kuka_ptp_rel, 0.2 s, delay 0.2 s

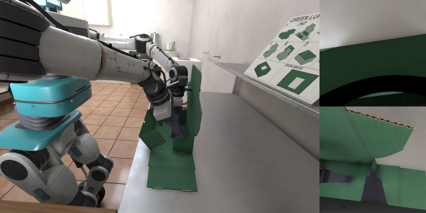R joints 95 41 -109 108 64 -54 81, 547 -124 84, 46 19 -87, 0 -98 -22, 0. L joints 91 8 -112 66 100 -70 56, 532 38 15, 0 0 -100, -1 -100 0, 105. Torso joints 329. Camera 479 -612 398, -2 92 -39, 100 5 5

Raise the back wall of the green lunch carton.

R: PTP_REL {A1 -0.25, A2 -0.06, A3 -0.10, A4 -0.15, A5 -0.25, A6 0.19, A7 0.07}
L: PTP_REL {A1 4.49, A2 5.13, A3 1.43, A4 6.22, A5 2.56, A6 -1.09, A7 0.24}
L: GRIP(48.8)
SET_torso({t1 2.0})
